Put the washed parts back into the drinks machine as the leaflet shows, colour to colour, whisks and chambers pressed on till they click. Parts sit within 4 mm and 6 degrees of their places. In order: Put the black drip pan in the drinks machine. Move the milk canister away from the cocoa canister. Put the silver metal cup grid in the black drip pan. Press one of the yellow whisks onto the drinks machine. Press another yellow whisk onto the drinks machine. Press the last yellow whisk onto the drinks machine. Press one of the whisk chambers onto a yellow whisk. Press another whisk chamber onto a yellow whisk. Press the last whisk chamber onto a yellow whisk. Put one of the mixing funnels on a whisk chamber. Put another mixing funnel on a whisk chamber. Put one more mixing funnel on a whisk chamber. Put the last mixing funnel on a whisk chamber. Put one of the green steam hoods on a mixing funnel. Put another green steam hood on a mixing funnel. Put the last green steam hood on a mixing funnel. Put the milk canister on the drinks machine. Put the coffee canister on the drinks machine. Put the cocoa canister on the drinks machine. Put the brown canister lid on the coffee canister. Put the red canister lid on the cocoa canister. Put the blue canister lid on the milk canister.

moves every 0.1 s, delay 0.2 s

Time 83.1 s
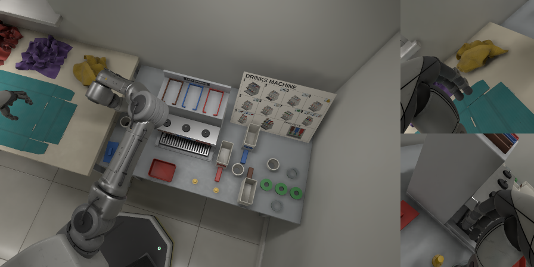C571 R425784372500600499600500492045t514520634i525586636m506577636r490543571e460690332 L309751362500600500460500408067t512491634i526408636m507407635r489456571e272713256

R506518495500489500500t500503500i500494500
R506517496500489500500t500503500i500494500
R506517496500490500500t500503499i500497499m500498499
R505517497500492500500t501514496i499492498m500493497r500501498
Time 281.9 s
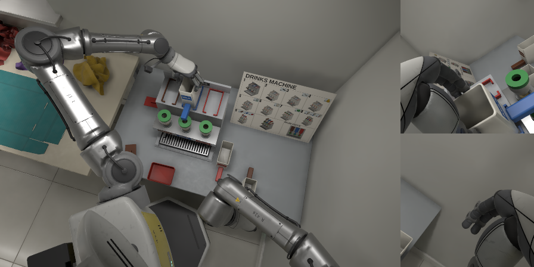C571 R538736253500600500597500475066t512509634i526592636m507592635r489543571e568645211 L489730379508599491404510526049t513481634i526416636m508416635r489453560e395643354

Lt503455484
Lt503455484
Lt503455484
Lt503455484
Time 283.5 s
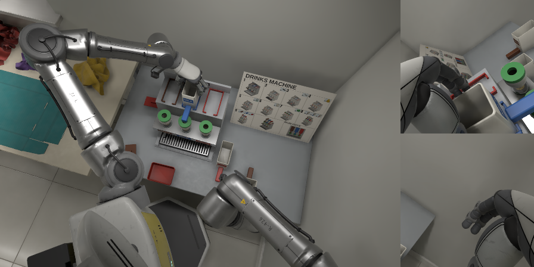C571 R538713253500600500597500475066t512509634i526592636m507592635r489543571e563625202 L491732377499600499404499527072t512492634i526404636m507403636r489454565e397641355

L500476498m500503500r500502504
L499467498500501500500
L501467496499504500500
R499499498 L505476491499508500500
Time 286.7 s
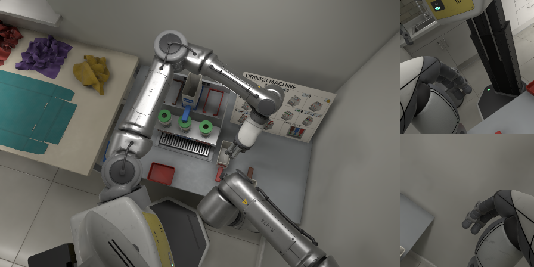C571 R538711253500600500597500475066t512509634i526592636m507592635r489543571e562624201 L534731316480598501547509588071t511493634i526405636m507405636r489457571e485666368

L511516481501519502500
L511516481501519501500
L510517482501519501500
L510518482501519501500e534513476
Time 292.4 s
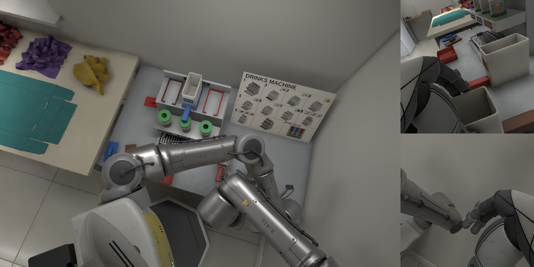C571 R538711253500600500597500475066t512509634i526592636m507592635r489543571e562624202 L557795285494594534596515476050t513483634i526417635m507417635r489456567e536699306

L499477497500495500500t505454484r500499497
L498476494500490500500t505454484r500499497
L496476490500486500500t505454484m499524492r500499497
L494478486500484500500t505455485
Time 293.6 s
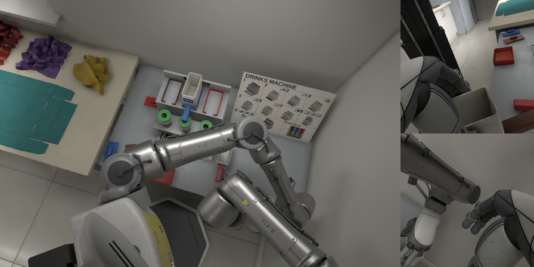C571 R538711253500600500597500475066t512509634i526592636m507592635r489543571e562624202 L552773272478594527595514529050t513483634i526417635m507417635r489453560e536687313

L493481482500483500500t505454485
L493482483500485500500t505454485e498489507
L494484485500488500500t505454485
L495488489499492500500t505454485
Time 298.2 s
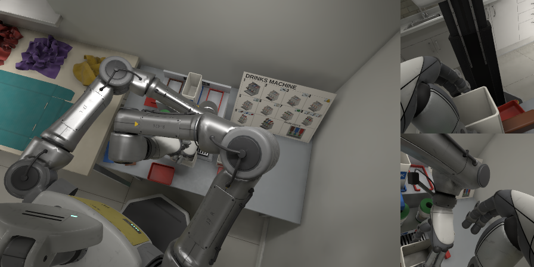C571 R476711307500600500593500537066t512509634i526592636m507592635r489543571e526624280 L479762318466594496530514594050t513483634i526417635m507417635r489453560e432680358

R527511491 Lt505454485
R537515488 Lt505454485
R544518485 Lt505454485
R548520483 Lt505454485
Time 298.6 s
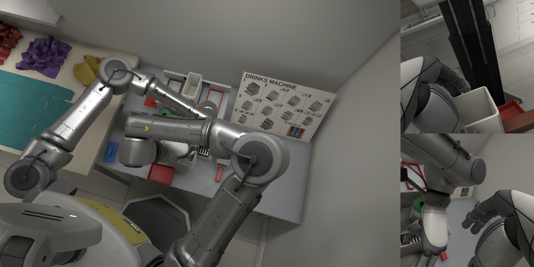C571 R486715304500600500593500537066t512509634i526592636m507592635r489543571e535627275 L479762318466594496530514594050t513483634i526417635m507417635r489453560e432680358

R550521482e541514466 Lt505454485
R550521483e539513462 Lt505454485
R550521483e537514458 Lt505454485
R550521483e535516455 Lt505454485
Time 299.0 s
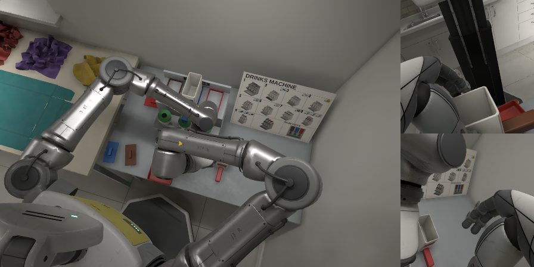C571 R507724298499600500593501537066t512509634i526592636m507592635r489543571e552632261 L479762318466594496530514594050t513483634i526417635m507417635r489453560e432680358

R548520484500501499500e531515455 Lt505454485
R546519485e526514457 Lt505454485
R539516488e520512462 Lt505454484m499525491
R532513490e515509468 Lt505454484
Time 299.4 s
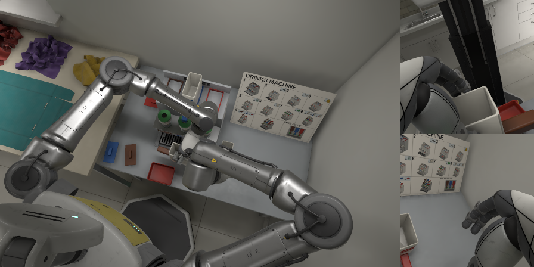C571 R525732292499600500593501537066t512509634i526592636m507592635r489543571e562637247 L479762318466594496530514594050t513483634i526417635m507417635r489453560e432680358

R523509492 Lt505454484
R516506494 Lt505454485
R508503497 Lt505454485
L498498500t505454484
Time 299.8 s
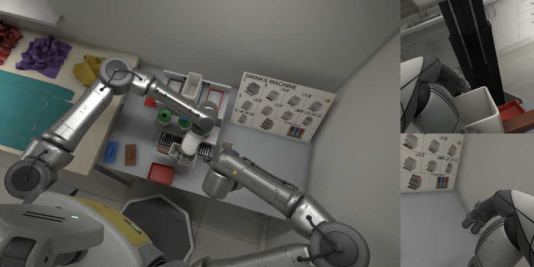C571 R538738288499600500593501536066t512509634i526592636m507592635r489543571e570641231 L479762318466594496530514594050t513483634i526417635m508417635r489453560e432680358

L495492502500498500500t505454484
L490484505500494500500t505454484
L484474510500489500500t505454484
L479467512500486500500t505454484e465475515
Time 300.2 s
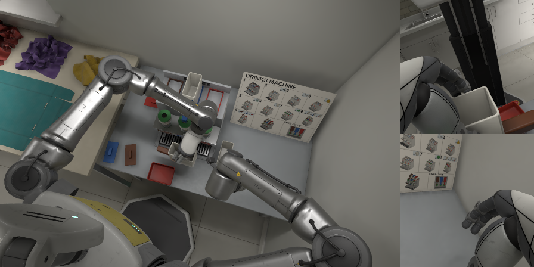C571 R539738287500600500593500536066t512509634i526592636m507592635r489543571e570642230 L478759319466594495526514596050t513483634i526417635m508417635r489453560e429678360

L477463514500483500500t505454484e459471515
L478462514500481500500t505454484e456472513
L479463515500481500500t505454484
L479467515500481500500t505454484
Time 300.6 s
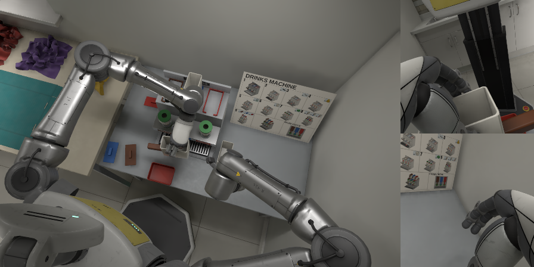C571 R539738287500600500593500536066t512509634i526592636m507592635r489543571e570642230 L470747324468594489507514599050t513483634i526417635m508417635r489453560e417670365

L480469515500480500500t505454484
L481469515500480500500t505454484e456481502
L481471516500481500500t505454484e458480499
L481472517500481500500t505454484
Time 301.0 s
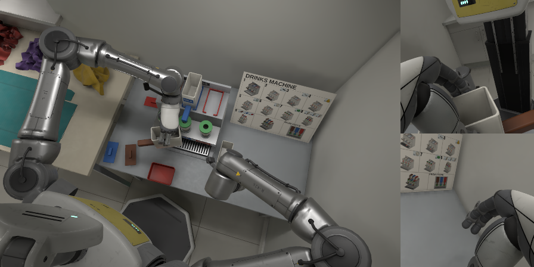C571 R539738288500600500593500536066t512509634i526592636m507592635r489543571e570642230 L463734330472594481479513597050t513483634i526417635m508417635r489453560e397659369

L482474518500480501500t505454484e457493497
L483476521499480501500t505454484e458499496
L485480525499481500500t506454484
L487483528500481500500t506454484
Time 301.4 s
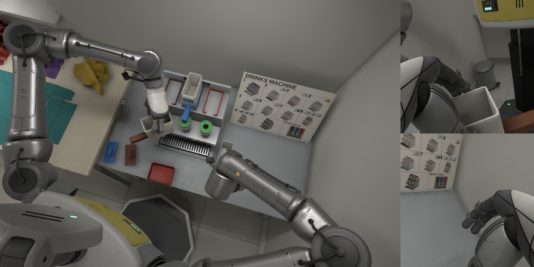C571 R539738287500600500593500536066t512509634i526592636m507592635r489543571e570642230 L455722338479594473450513586050t513483634i526417635m508417635r489453560e374652367

L492488531501481500500t506454484
L497492533501481500500t506454484
L503495535500481501500t506454484e492500498
L508497536500480501500t506454484e497500499
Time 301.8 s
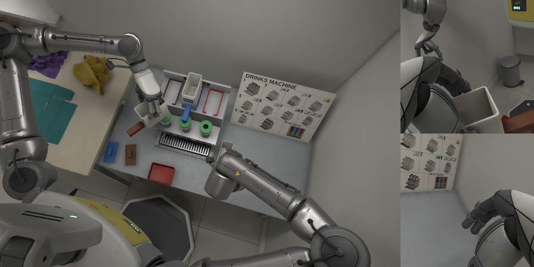C571 R539738288500600500593500536066t512509634i526592636m507592635r489543571e570642230 L452717349487594469431513571050t513483634i526417635m508417635r489453560e364651365

L513498535500481500500t506454484e501506502
L517498535501481500500t506454484e502510503
L521499535501481500500t506454484e508508504
L523500535501482500500t506454484e515505505
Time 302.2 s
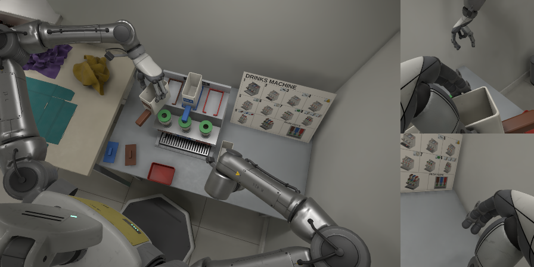C571 R539738288500600500593500536066t512509634i526592636m507592635r489543571e570642230 L456716364495594466414513549050t513483634i526417635m508417635r489453560e361651364

L521504529501485500500t506454484e517504505
L518509523501488500500t506454484e515504504
L511513512501492500500t506454484
L504514504t506454484
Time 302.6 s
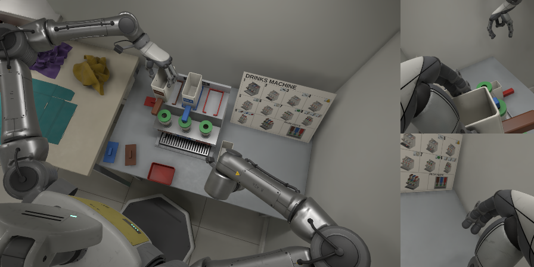C571 R539738288500600500593500536066t512509634i526592636m507592635r489543571e570642230 L465717378502594466405512528050t513483634i526417635m508417635r489453560e365653366

L500510499t506454484
Lt506454484m498525491
Lt506454484
Lt506454484
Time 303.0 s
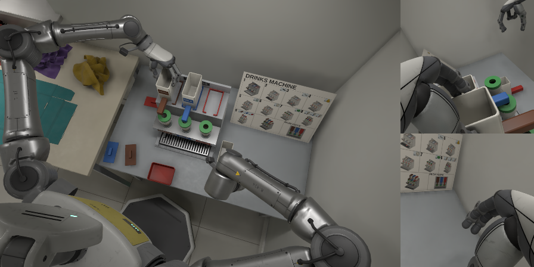C571 R539738288500600500593500536066t512509634i526592636m507592635r489543571e570642230 L467722381504594467403512523050t513483634i526417635m508417635r489453560e367656367

Lt506454484
Lt506454484
L499501501499499498500t506454484
L498507505497500495500t506454484e499522504
L497514509495500492500t506454484e496536505
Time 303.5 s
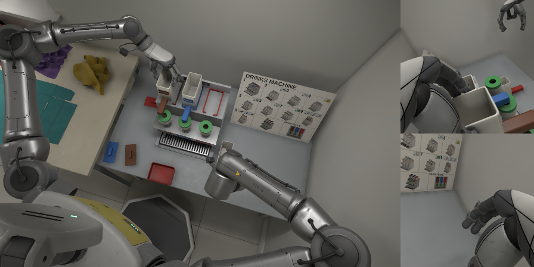C571 R539738288500600500593500536066t512509634i526592636m507592635r489543571e570642230 L467722381505594467403513523050t513483634i526417635m507417635r489453560e367656367

L496517510494500491500t506454484e497540505
L496515508495500493500t506454484e499536504
L498511504497500496500t506454484
L499507500t506454484
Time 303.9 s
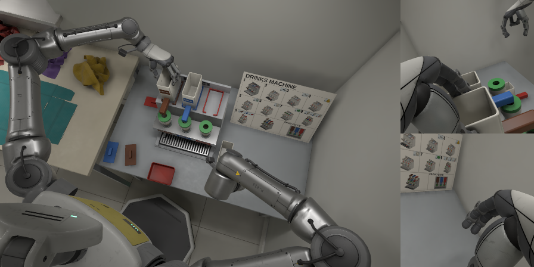C571 R539738288500600500593500536066t512509634i526592636m507592635r489543571e570642230 L466729385515590460406525522050t513483634i526417635m507417635r489453560e364670368

L500502499t506454484e503512502
L499500501t506454484
L497501503500500501500t506454484
L499501503501500502500t506454484
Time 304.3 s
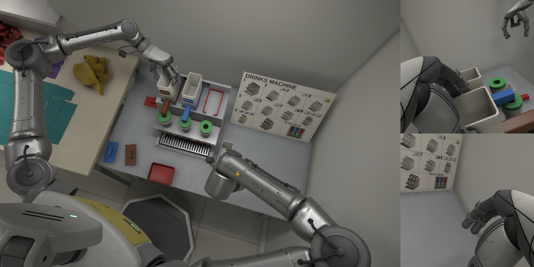C571 R539738288500600500593500536066t512509634i526592636m507592635r489543571e570641230 L466731385516590459406526521050t513483634i526417635m507417635r489453560e364674368

L503502500502500505500t506454484
L506504496505500507500t506454484
L507507493507500508500t506454484
L506508493507500507500t506454484
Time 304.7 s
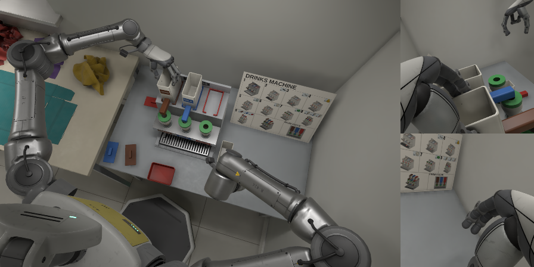C571 R539738287500600500593500536066t512509634i526592636m507592635r489543571e570641230 L467731386512591460405522522050t513483634i526417635m507417635r489453560e365674369

Lt506454484
Lt506454484
Lt506455485
L499503501501500500500t506455485
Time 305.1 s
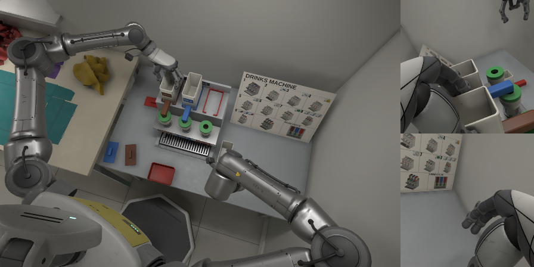C571 R539738287500600500593500536066t512509634i526592636m507592635r489543571e570641231 L469733384505594467404513523050t513483634i526417635m507417635r489453560e368671369

Lt506455485
Lt506454484
R502498498 Lt503473494i498513498m499514496
R508497494 Lt500497500i500501500m500502500
R516495488 Lt500501500i500499500m500499500
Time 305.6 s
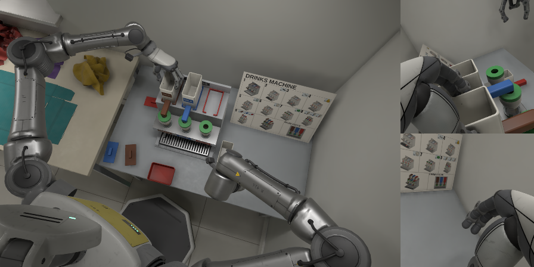C571 R539738287500600500593500536066t512509634i526592636m507592635r489543571e570641230 L469733384505594467404513523050t513483634i526417635m507417635r489453560e368671369

R524492483
R527491481 Lt500501500i499500500
R526491481 L499499498i500499500m499500500
R521492484 Lt499504500i500496500m500496500
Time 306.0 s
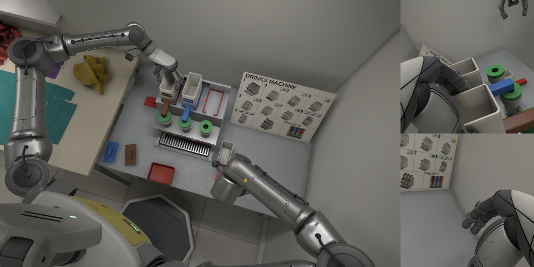C571 R545736283500600500593500536066t512509634i526592636m507592635r489543571e571641220 L469734384505594467404513523054t513485634i527415636m507415635r489453560e368671369

R515494488 Lt499507499i500492500m500492500r500502505
R510496492 Li499492500m500490500r500503507
Lt500503500i499496500m500494500r500503507
L500495499t500500501m500499500r500501506
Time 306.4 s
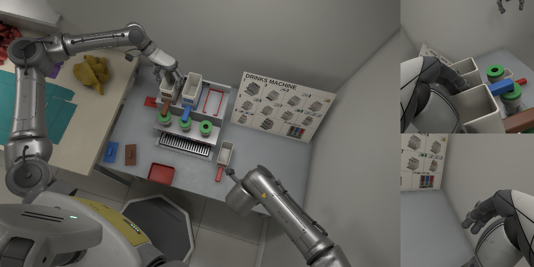C571 R554734277500600500593500537066t512509634i526592636m507592635r489543571e572641204 L469734384505594467404513523062t512489634i526411636m507411635r489454561e368671369

L500486498i500501500m500502500
L499475497t500499500
L499465497t500499500r500500501e500483498
L503466493501500500500m500501500e502481498
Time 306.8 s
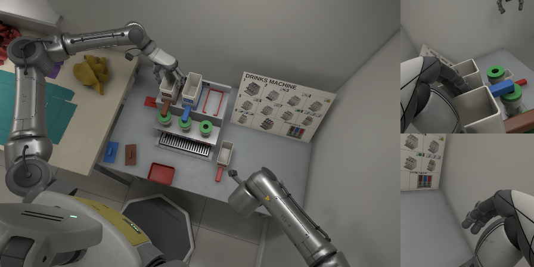C571 R556733276500600500593500536066t512509634i526592636m507592635r489543571e571641201 L469732384505594467404513523069t512492634i525407636m507406635r489456570e367670369

L512475486504500500500
L523487475507500500500
L531495466510500500500
L536500459512501499500e521482500
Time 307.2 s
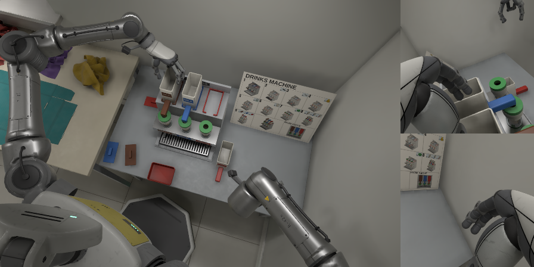C571 R556733276500600500593500536066t512509634i526592636m507592635r489543571e571641201 L471720381505595470404513523068t512491634i526407636m507407635r489456571e367662368

L538503457513501499500e527478499
Re499497503 L538505457514500499500
L537508458515500499500
L536512459515500498500
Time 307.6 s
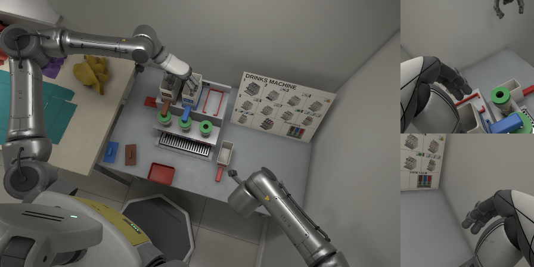C571 R556733276500600500593500536066t512509634i526592636m507592635r489543571e571641201 L487720365505599487404508526068t512491634i526407636m507407635r489456571e378652367

L535518460514501498500
L533523461514501499500
L531529463513501498500
L529533466512500498500
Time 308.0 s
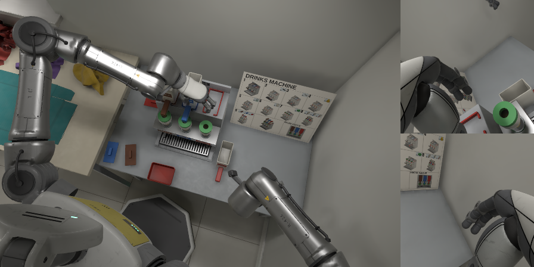C571 R556733276500600500593500536066t512509634i526592636m507592635r489543571e571640202 L502726350505600507404503528067t512491634i526407636m507407635r489456571e395648366

L526538469510500498500
L524541473508500498500
L522544476
L521546478
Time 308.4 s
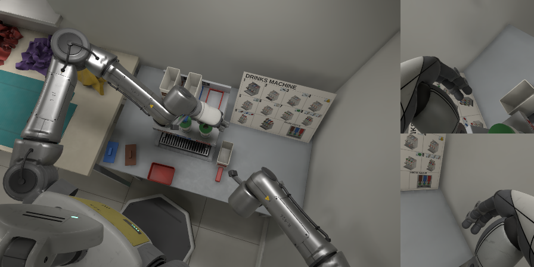C571 R556733276500600500593500536066t512509634i526592636m507592635r489543571e571640202 L514740337507597523404500529067t512491634i526407636m507407635r489456571e411665367

L519548480
L517548483
L514546485
L512541487e516538487
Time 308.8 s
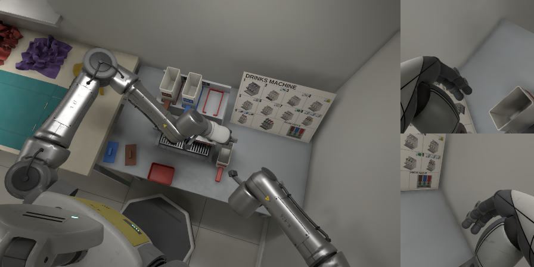C571 R556733276500600500593500536066t512509634i526592636m507592635r489543571e571640202 L523759328507597525404500529067t512491634i526407636m507407635r489456571e422685363

L509536489e513531488
L506529492
L503522496
L500513499
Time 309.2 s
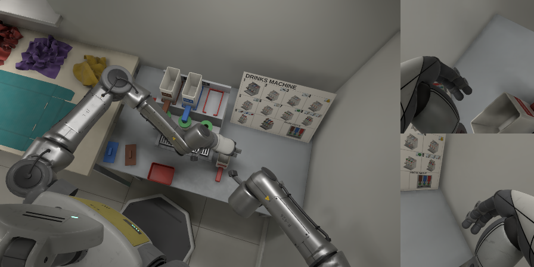C571 R556733276500600500593500536066t512509634i526592636m507592635r489543571e571640202 L528775322507597525404500529067t512491634i526407636m507407635r489456571e428698358

L499506500
hold
hold
hold
